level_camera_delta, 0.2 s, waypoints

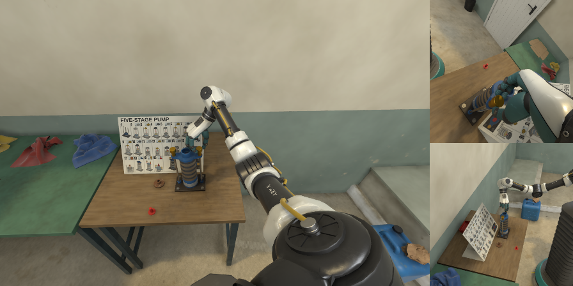R -69 513 560, -1 100 -1, -90 -1 -43, 23, tips 15 25 125, 24 63 126, 7 63 125, -10 40 66, -21 39 59. Base. Head -42 41. Camera 756, 0 65 76, 100 0 0

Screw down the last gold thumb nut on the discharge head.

R500500500500500500482t502519495i499494497m499495497r500500497l500500498 B500500500
